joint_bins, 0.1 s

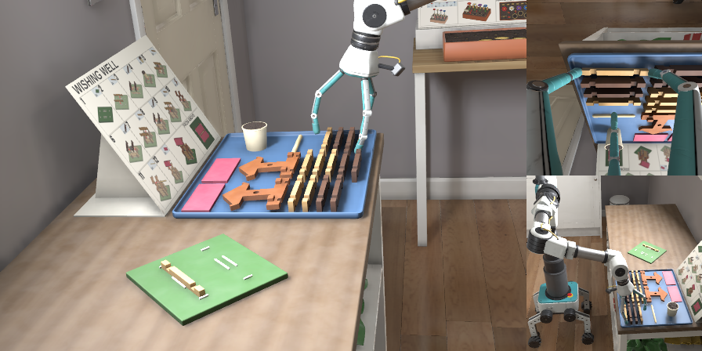R joints 46 95 -62 98 89 -57 -54, 463 -672 832, 25 0 -97, 50 86 13, 128, tips 0 -74 200, 64 41 200, -53 30 201. Torso joints 329. Base. Camera 310 850 1383, 21 -90 -38, -98 -18 -10

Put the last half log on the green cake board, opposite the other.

130 128 132 134 127 121 130 165 128 128 128 128 128 128 128 128 128 128 128 128 128
